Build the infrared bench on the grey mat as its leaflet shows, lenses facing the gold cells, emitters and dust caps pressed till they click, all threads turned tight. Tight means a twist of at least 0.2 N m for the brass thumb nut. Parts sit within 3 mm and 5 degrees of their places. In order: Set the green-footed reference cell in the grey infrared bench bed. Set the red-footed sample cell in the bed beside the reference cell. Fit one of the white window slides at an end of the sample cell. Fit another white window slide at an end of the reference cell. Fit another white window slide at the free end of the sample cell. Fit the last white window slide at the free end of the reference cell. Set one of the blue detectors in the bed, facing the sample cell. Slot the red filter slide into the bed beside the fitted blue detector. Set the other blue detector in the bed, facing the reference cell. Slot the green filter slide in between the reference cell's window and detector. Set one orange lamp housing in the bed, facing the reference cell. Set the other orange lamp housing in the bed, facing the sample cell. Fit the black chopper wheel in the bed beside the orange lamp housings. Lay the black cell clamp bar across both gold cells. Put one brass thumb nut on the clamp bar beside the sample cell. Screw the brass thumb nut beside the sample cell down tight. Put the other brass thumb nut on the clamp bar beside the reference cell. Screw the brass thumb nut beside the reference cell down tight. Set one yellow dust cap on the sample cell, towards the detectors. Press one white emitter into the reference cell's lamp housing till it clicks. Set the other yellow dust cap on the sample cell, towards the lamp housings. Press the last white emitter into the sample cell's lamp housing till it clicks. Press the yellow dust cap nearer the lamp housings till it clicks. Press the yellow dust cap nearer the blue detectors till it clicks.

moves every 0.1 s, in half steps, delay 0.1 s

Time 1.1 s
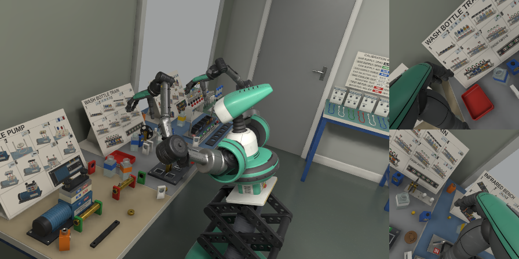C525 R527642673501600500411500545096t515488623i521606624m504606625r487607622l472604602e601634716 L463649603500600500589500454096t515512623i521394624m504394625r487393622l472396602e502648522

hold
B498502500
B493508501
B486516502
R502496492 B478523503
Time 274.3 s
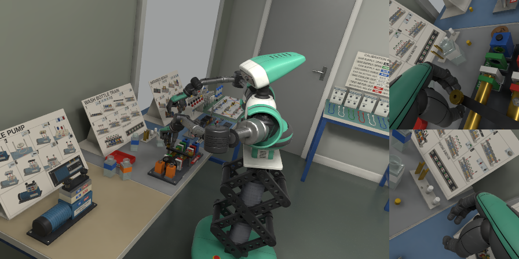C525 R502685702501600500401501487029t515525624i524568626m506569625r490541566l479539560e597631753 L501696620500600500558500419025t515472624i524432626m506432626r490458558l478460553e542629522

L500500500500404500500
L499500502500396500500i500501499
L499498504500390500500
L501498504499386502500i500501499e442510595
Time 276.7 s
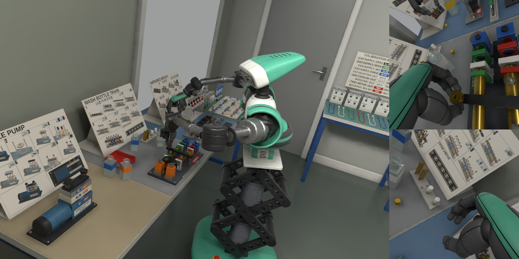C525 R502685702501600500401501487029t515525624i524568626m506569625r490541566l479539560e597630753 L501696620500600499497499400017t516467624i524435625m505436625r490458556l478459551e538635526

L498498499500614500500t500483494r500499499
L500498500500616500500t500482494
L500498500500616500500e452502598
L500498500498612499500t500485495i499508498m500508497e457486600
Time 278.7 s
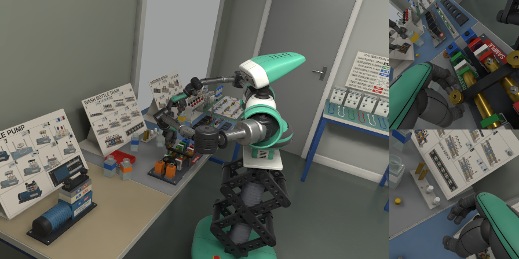C525 R502684702501600500401501487029t515525624i524568626m506569625r490541566l479539560e597630753 L500696620501600498478499402023t515471623i524433625m505432626r490457556l478459551e537634527

L502500501501414502500i500503499
L500498500502420501500i500503499
L500498500502420501500
L500500500502420501500i499503500
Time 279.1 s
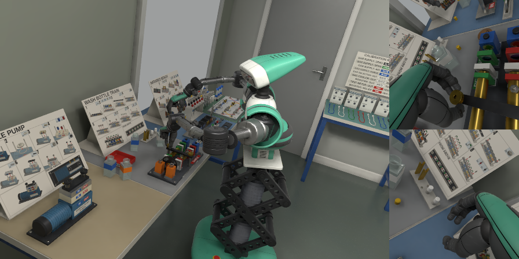C525 R502685702501600500401501487029t515525624i524568626m506569625r490541566l479539560e597631753 L501696620501600499541499409023t515471623i525433625m505432626r490457556l478459551e542631521

L501500498500418500500
L502500501500408500500i499504500
L501500502500398500500
L499500502499390502500i499504499e448506568
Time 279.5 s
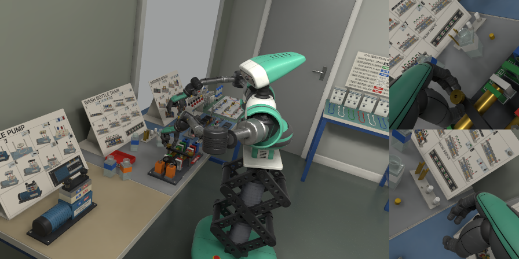C525 R502684702501600500401501487029t515525624i524568626m506569625r490541566l479539560e597631753 L501696620501600500587499450023t515471623i524434625m505432626r490457556l478459551e538632526

L498500499499386502500
L498498499500384500500e445510598
L502500501498386499500t500503501i499501500m501503500r500502510l501502509
L501498502498406499500i500499501m501506500e466508584
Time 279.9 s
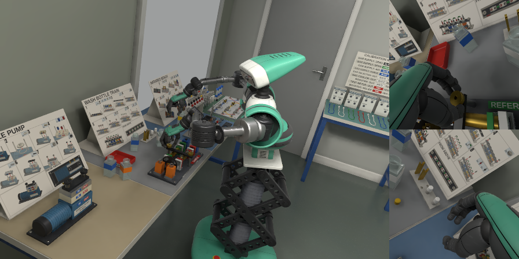C525 R502685702501600500401501487029t515525624i524568626m506569625r490541566l479539560e597631753 L501696621501600502595499530023t515472624i524435625m505433626r490458556l478459551e527635545

L501498502498434499500t501496500i500501500m501503499l500501506
L500498500498482499500t502482495i499508497m500507496r500500501l500500499
L502500499498530499500t503471489i498514495m499513493r500500497e506488479
L501500496500572500500t502477491i498511496m499512494l501500497
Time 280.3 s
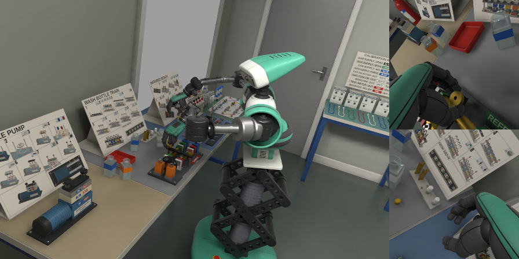C525 R502685702501600500401501487029t515525624i524568626m506569625r490541566l479539560e597631753 L501696621500600500581499559019t516470624i523436625m506435625r490460565l478461558e525635550

L501498496500600500500t501479492m499510496r500500497e535476412
L501498496500614500500t501476491i499512496m500512495r500500497l501499498
L499498496500618500500t501473489i499514495m500513494l501499498e557486400
L499498496500614500500t500472488i498515495m500514494r500500497l500500498
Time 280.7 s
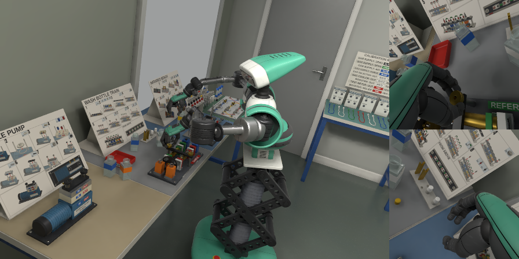C525 R502685702501600500401501487029t515525624i524568626m506569625r490541566l479539560e597631753 L501696621501600500600499492017t517469623i524436624m506436624r490460561l479460555e534631532

L499498496502608501500t500473488i497514495l500500498
L499498496502600501500t500474489m500513494r500499497l500500498e539490455
L499498496502590501500
L497498495502582501500t499475490l500499498
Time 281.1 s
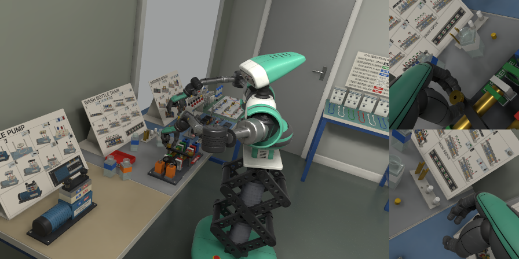C525 R502684702501600500401501487029t515525624i524568626m506569625r490541566l479539560e597630753 L501696621501600499567499426017t517468623i523436625m506435625r490459558l479460553e541629522

L497498497502580499500
L497498497502580501500t499476490r499499499l500499499
L497498497502582501500e485538516
L497498497500590500500
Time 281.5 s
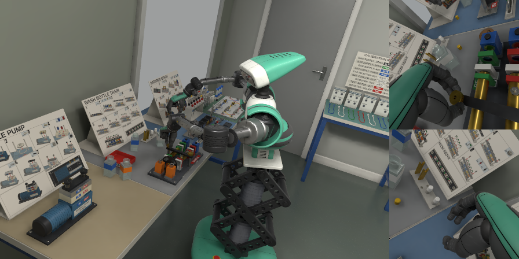C525 R502685702501600500401501487029t515525624i524568626m506569625r490541566l479539560e597630753 L501696620500600499507499400017t516468623i523436625m507435625r490458556l478459551e540633524

L497498497500602500500
L496498499500612500500
L496498499501616498500
L496498499501616498500e452506596
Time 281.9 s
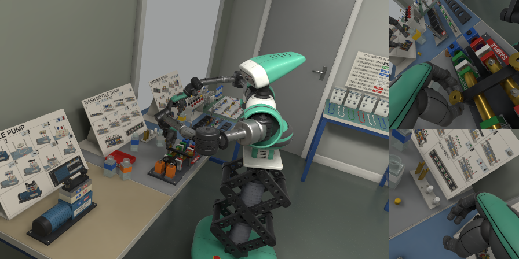C525 R502684702501600500401501487029t515525624i524568626m506569625r490541566l479539560e597631753 L501696620500600499444499417017t516468623i523436625m507435625r490458556l478459551e531639538

L498498499500614500500t500479492i499512496m499512495r500499499e458492598
L498496499500598500500t500491497i500505498m499505498
L498496499500574500500t501500500i500499500m501500500r500501500e481488563
L500496500500542500500t500501500m501499500r500501500
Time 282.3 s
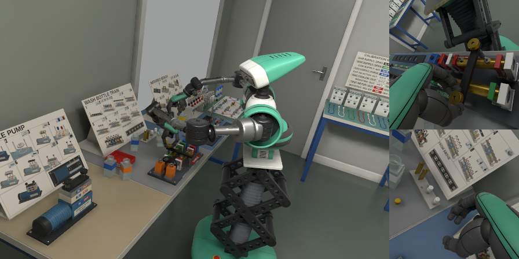C525 R502685702501600500401501487029t515525624i524568626m506569625r490541566l479539560e597631753 L500696620500600500402500478018t515468623i524436624m506434625r490457556l478459551e524638555

Lt500501500i499499500m500499500
hold
hold
L499500502500478500500
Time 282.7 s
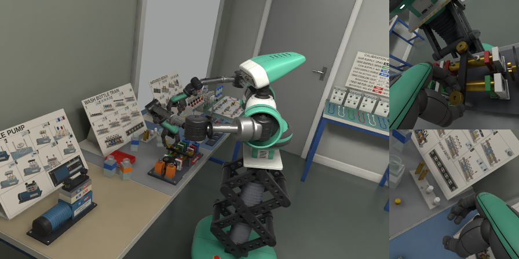C525 R502684702501600500401501487029t515525624i524568626m506569625r490541566l479539560e597631753 L500696620500600500400500490022t516470623i523434625m507432625r490458556l478459551e524637556

L499500502500452500500
L501500498500420500500e520502433
L501500496500398500500
L501498496502386501500e542494402
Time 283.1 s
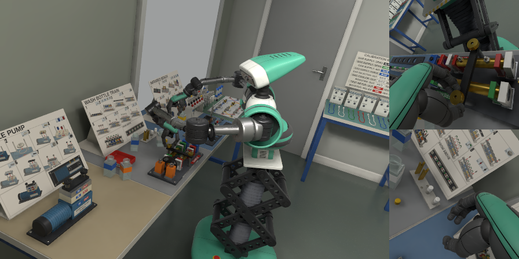C525 R502684702501600500401501487029t515525624i524568626m506569625r490541566l479539560e597630753 L500696620500600499419499442023t516470623i523433625m507432625r490458556l478459551e528638544

L501500498502384501500
L502500499502386501500
L501500498502390501500i500502500e549476429
L501498498502402501500
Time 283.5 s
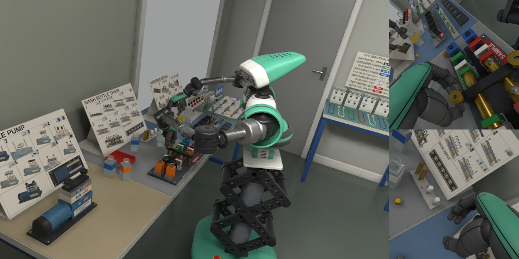C525 R502685702501600500401501487029t515525624i524568626m506569625r490541566l479539560e597630753 L501696620500600499478499402023t516470623i523432625m507432625r490458556l478459551e538634527

L502498501502414501500
L502498501502418501500
L502498501502420501500i499503499
L502500501502420501500
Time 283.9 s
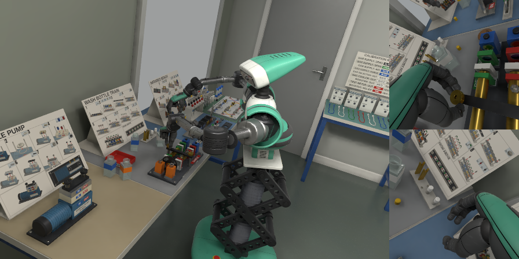C525 R502684702501600500401501487029t515525624i524568626m506569625r490541566l479539560e597631753 L501696620500600500547499412022t516470623i523433625m506432625r490458556l478459551e542630521

L500500500500418500500m500501500
L500500500500408500500
L499500502500398500500
L499500502500390500500
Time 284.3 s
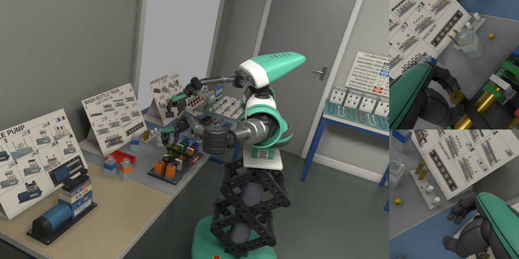C525 R502684702501600500401501487029t515525624i524568626m506569625r490541566l479539560e597631753 L501696620501600500587499450022t516470623i523433625m507433625r490458556l478459551e538632526

L499500502500386500500e442510589
L499498502498384501500
L501498502498388501500t500503501i501498500m500502500r500501510l501502508e452514605
L501498504498406499500i501497501m500505500l501502509e467494590
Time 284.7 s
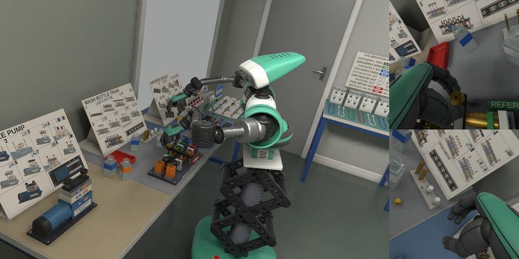C525 R502685702501600500401501487029t515525624i524568626m506569625r490541566l479539560e597631753 L501696621500600501596500529023t515472624i523434624m506433625r490459556l478459551e527635545

L501500502498432499500t500498500i500500501m500502500e478470565
L502498501498482499500t501483496i499507499m499507497r500499500l500500501e492464525
L502500499500530500500t503471490i498514496m499513494r500500497l500500497
L501500498501572498500t502477491i499511496m499512494r500500497
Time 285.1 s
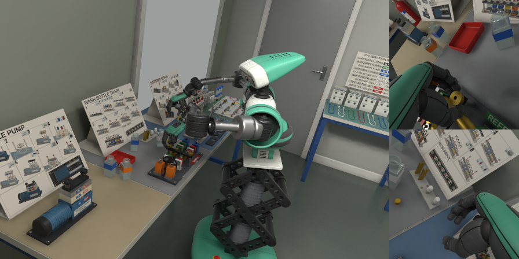C525 R502685702501600500401501487029t515525624i524568626m506569625r490541566l479539560e597631753 L501696621500600500581500558019t515469624i523434625m506436625r490459565l479461559e525630551

L499498496501600498500t502479492i499512496m500512495r500500497
L499498496500614500500t502476491i499513496m500513495r500500497l501499498
L499498498500616500500t502472489i498515496m500514495l501499498
L499498498500612500500t501470487i497516495m500515494r500500497l501499498e556494417
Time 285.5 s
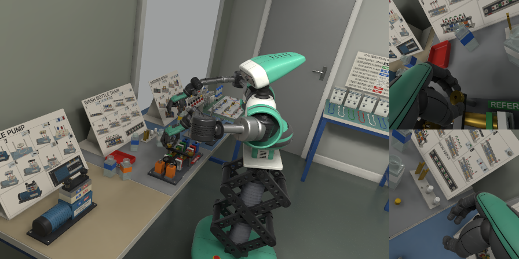C525 R502684702501600500401501487029t515525624i524568626m506569625r490541566l479539560e597631753 L501696621501600500600499490017t517468624i524435625m506437625r490459561l479460555e534629532

L499498498502608501500t501472488i498514495m500513494l500500498
L499498498502598501500t500474490m500512495r500499497l500500498
L501500498502586499500t500477491i498513496m499511495l500500498
L498498499502578499500t499479492i498512496r500499498l500499498e506492493
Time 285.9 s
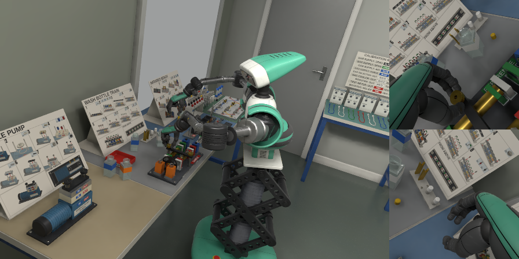C525 R502685702501600500401501487029t515525624i524568626m506569625r490541566l479539560e597630753 L501696620500600499566499425017t516468624i524435625m506437625r490459558l479460553e541628522

L498498499502576501500t500480493i498511497m500510496
L498498499502576501500t499481493r500499499l500499499
L498498499501578498500i498510497e485538514
L498498499501586498500t499482494m500509496
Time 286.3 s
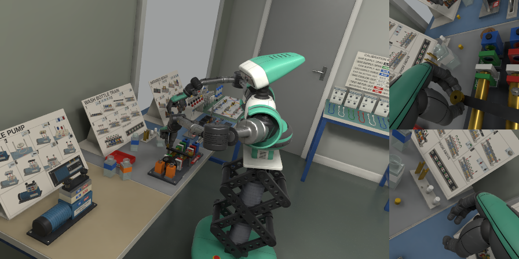C525 R502684702501600500401501487029t515525624i524568626m506569625r490541566l479539560e597631753 L501696620500600499517499401017t516468624i524435625m506437625r490458556l478458551e540631524

L498498499501600498500
L498498499501610498500
L498498499501614498500t499481493i498512496m500511495r499499500
L499498502501616498500e452510596
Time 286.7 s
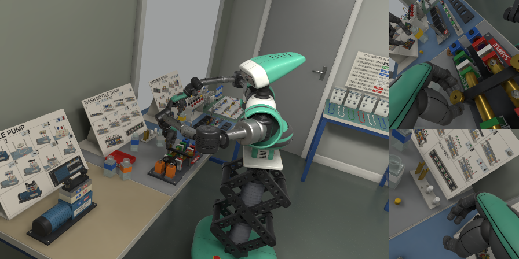C525 R502685702501600500401501487029t515525624i524568626m506569625r490541566l479539560e597631753 L500696620500600500447499415018t516468624i524434625m506436625r490458556l478458551e531637537

L499498502498616499500
L499498502498600499500t500491497i499505499m500505498
L500498500498578499500t501500500i500499500m499500500r501500500e479496569
L500496500498548499500t501501500m500499500
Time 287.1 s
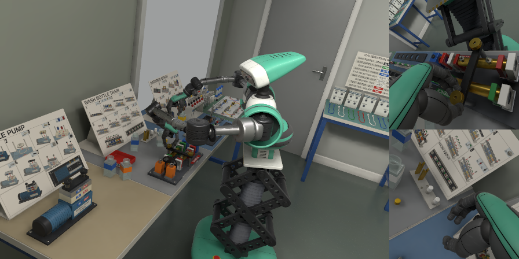C525 R502685702501600500401501487029t515525624i524568626m506569625r490541566l479539560e597630753 L500696621500600500403500476019t515469624i524434625m507435625r489457556l478458551e524638555

L500498500498520499500t500501500i500498500m500498500
Lt500501500i500498500
L501498498500500500500i500499500
hold
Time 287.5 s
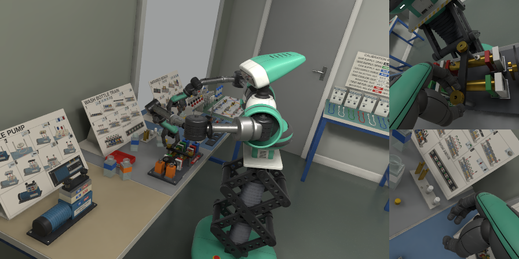C525 R502684702501600500401501487029t515525624i524568626m506569625r490541566l479539560e597630753 L500696621500600500400500491023t515471624i524431625m506433625r491457556l478458551e524637557

L500498500500486500500i500502500
L501500498502464501500
L501500496502434501500e517502438
L503500497502406501500
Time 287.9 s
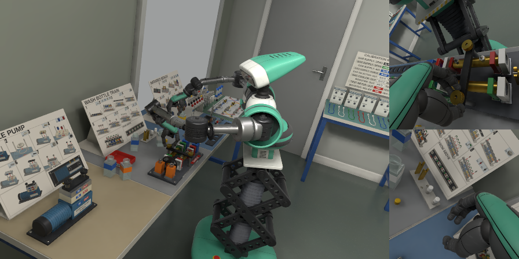C525 R502685702501600500401501487029t515525624i524568626m506569625r490541566l479539560e597631753 L500696620499600500409499458023t515471624i524433625m506433625r491457556l478458551e525638550

L503500497500390500500e540496403
L501498496501384498500
L501498498502384501500e552484411
L502500499502386501500
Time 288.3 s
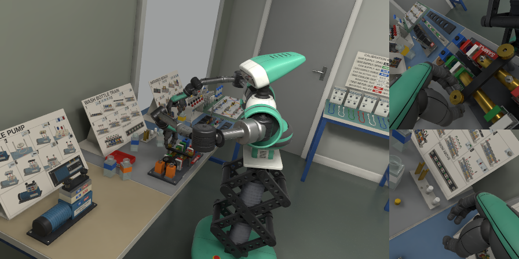C525 R502684702501600500401501487029t515525624i524568626m506569625r490541566l479539560e597630753 L500696620499600499470499405023t516471624i524433625m506432626r491457556l478458551e534636531

L502498499502396501500
L502498501504408501500
L500498500502418501500m500502499e523472473
L502498501502420501500i499502499
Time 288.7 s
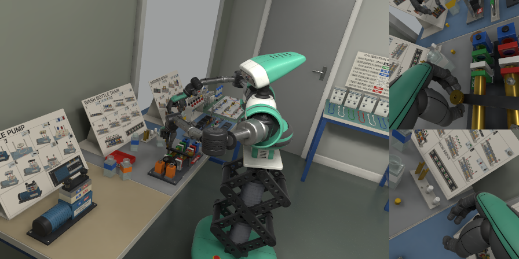C525 R502685702501600500401501487029t515525624i524568626m506569625r490541566l479539560e597631753 L501696620500600499528499404023t516471624i524432625m506433625r491457556l478458551e541631522

L502500501500420500500e507500492
L502500501500420500500
L500500500500412500500
L500500500499402502500m500501500e466504538
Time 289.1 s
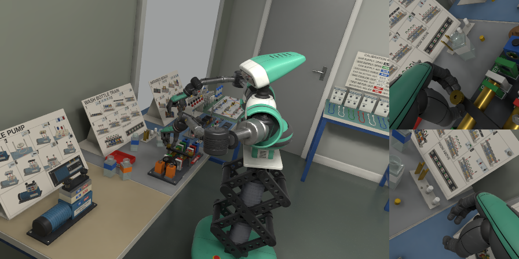C525 R502684702501600500401501487029t515525624i524568626m506569625r490541566l479539560e597630753 L501696620501600499577499436023t516471624i524433625m506432625r491457556l478458551e541632523

L499500502499394502500i500502500
L499498502500388500500
L501498502500386500500e444510596
L501498502500384500500i500502500
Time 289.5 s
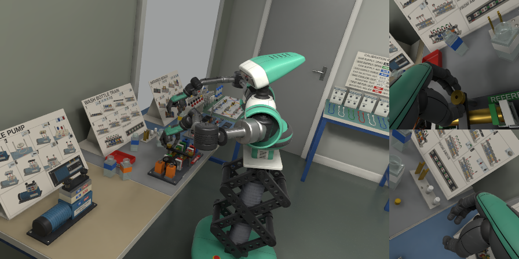C525 R502684702501600500401501487029t515525624i524568626m506569625r490541566l479539560e597631753 L501696620500600500599499511023t515471624i524433625m506433625r491457556l478458551e530634538

L501498504498396499500t500501500i499499500m500505500r500503510l501503509e460504597
L501502504498420499500e472484579
L499500502t499500500i499500500m500499500
L501500498498510499500t501486497i499507499m500504498r499500500l500499501e501482496
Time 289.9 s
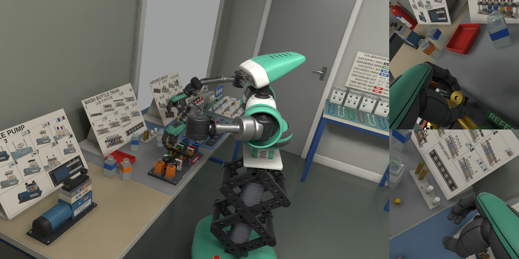C525 R502685702501600500401501487029t515525624i524568626m506569625r490541566l479539560e597631753 L501696621500600500578500562024t515473624i523433625m506435626r491460566l479461559e525633553

L501500498501556498500t502476492i499512497m499510495r499500497l500500497
L501498496501592498500t502482495i499509498m499508497r500500497l501500497
L501498496500610500500t501479493i499510497m500508497r500500497l501500497e542480402
L499498498500616500500t501476491i499512496m500509496r500500497l501499497
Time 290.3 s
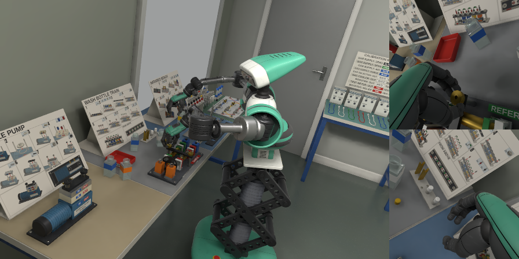C525 R502685702501600500401501487029t515525624i524568626m506569625r490541566l479539560e597631753 L501696620500600499600500500018t516469624i523435625m506437624r490460562l479461556e530629539

L501500498500616500500t501474490i499514496m500510496e557490409
L501498498502612501500t502473489i498514495m500511495r500500497l500500498
L501498498502604501500t502472489i497516495m499513495l500500498
L500498500502592501500t502474490m499512495r500499497l500500498
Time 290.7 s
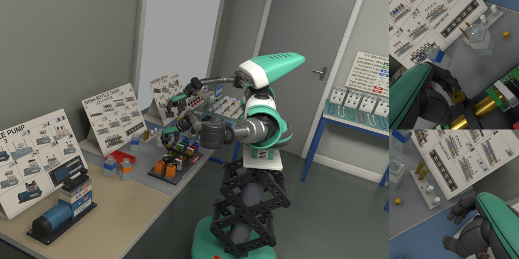C525 R502685702501600500401501487029t515525624i524568626m506569625r490541566l479539560e597631753 L501696620500600499577499436017t516468624i523435625m506437624r490460559l479460553e540628524

L500498500502582501500t501475490i498516495l500499498e515490486
L500498500502578499500t501478491i499515495m500510496
L500498500502578499500t501479492m500509496r500499499l500499499
L500498500502578501500t501481493i498514496l500499499e489532509
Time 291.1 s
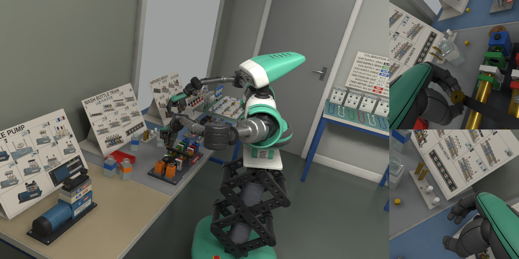C525 R502685702501600500401501487029t515525624i524568626m506569625r490541566l479539560e597630753 L501696620500600499529499404017t515468624i524435625m505437625r490459557l478459551e541627523

L501498498500582500500t501482494i498513496m501509497r499499499e482548518
L501498498500594500500m501508497r499498499
L500498500501606498500t501483494i499513496
L500498500501614498500t501484494i499512496e449518579
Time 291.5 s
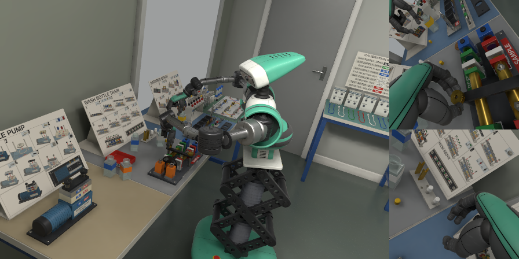C525 R502685702501600500401501487029t515525624i524568626m506569625r490541566l479539560e597631753 L500696620499600500463500407017t514468624i524435625m507436625r490457556l478458551e535636530

L501498498500616500500t502484495
L502498499500616500500t503483494
L502498499498608499500t502488497i499508498m500506498e463498595
L501498498498588501500t500497500i500501500m500501500
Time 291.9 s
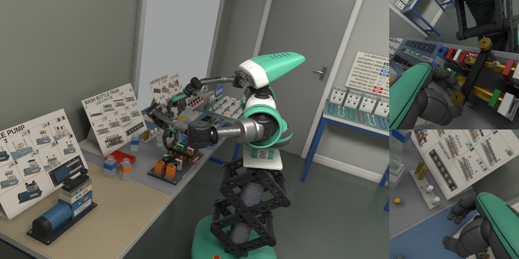C525 R502685702501600500401501487029t515525624i524568626m506569625r490541566l479539560e597631753 L500696621500600501404501471018t514469624i524436625m507436625r490457556l478458551e526638550

L501496498498560501500t500500499i500499500m500499500
L501498498498530501500t500500499i500498500m500498500
L501498498500510500500t500501500i500498500m500498500
Li500498500m500498500
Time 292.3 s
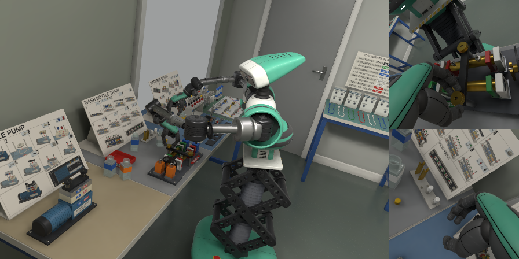C525 R502684702501600500401501486029t515525624i524568626m506569625r490541566l479539560e597631753 L500695620500600501400500491023t513472624i524433625m507434626r490457556l478458551e524637556

Lt501500500i500499500
L500500500498492501500i500501500
L498502499498472501500i500501500
L499502498500448500500e510498459
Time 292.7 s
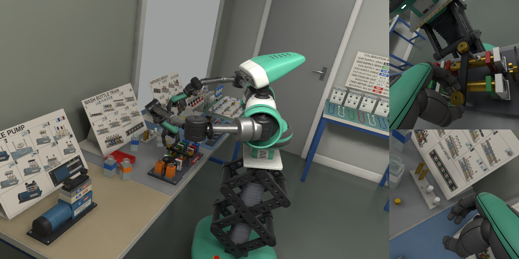C525 R502685702501600500401501487029t515525624i524568626m506569625r490541566l479539560e597631753 L500696621500600500401500483023t514471624i524433625m507433625r490457556l478458551e524638555

L499500496500422500500
L501498496500402500500
L501500498502394501500e540496408
L501500498502392501500m500502499
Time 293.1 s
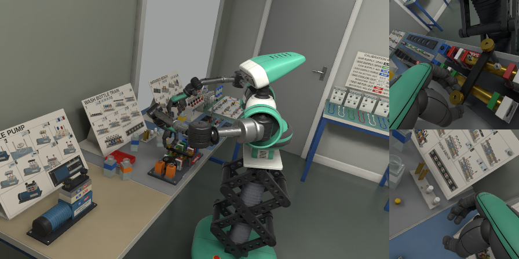C525 R502684702501600500401501487029t515525624i524568626m506569625r490541566l479539560e597631753 L500696620500600499432499427024t514471624i524433625m507431626r490457556l478458551e530637539

L501498498502392501500
L502498499502394501500m500502499e549480429
L502498501502402501500
L500498500502410501500i499502500
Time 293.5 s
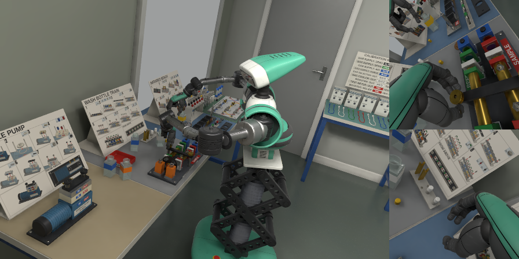C525 R502684702501600500401501487029t515525624i524568626m506569625r490541566l479539560e597630753 L501696620501600499509499400024t514471624i524432625m507433625r490457556l478458551e539633525

L501498498502416501500m500502500
L502500499500420500500i499502499m500501500
L504500501500420500500
L502500501500414500500
